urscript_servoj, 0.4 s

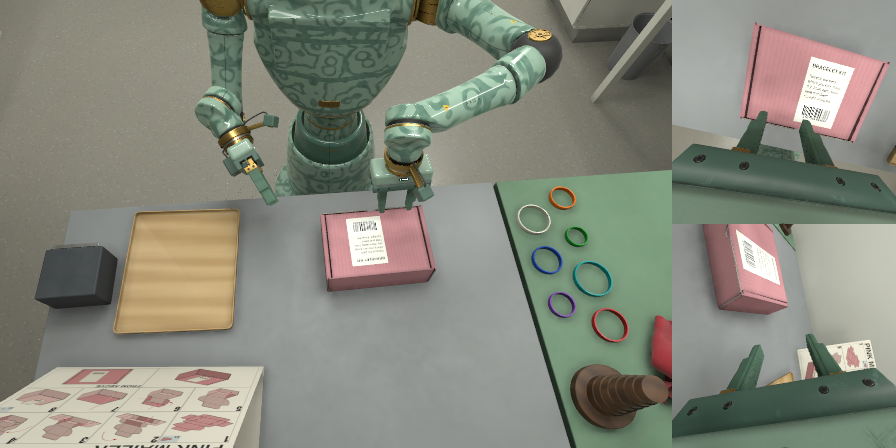R joints 33 6 -9 128 63 -101 -54, 553 -107 152, 73 53 -43, 46 7 88, 60. L joints 117 32 -101 94 127 -102 102, 557 152 149, 15 3 -99, 15 -99 -1, 46. Torso joints 261. Base. Camera 987 31 911, -45 0 -89, -3 100 2
servoj([0.5797, 0.1120, -0.1552, 2.2310, 1.0946, -1.7707, -0.9454]) # right
rq_move(117) # right
servoj([2.0475, 0.5584, -1.7583, 1.6456, 2.2099, -1.7754, 1.7739]) # left
rq_move(149) # left
set_torso([0.261])
set_base([0.000, 0.000, 0.0000])

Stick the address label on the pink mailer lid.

servoj([0.5793, 0.1115, -0.1557, 2.2310, 1.0932, -1.7708, -0.9449]) # right
servoj([2.1182, 0.8480, -1.7652, 1.8515, 2.2268, -1.8335, 1.7152]) # left
rq_move(123) # left
set_base([0.000, 0.000, -0.0003])
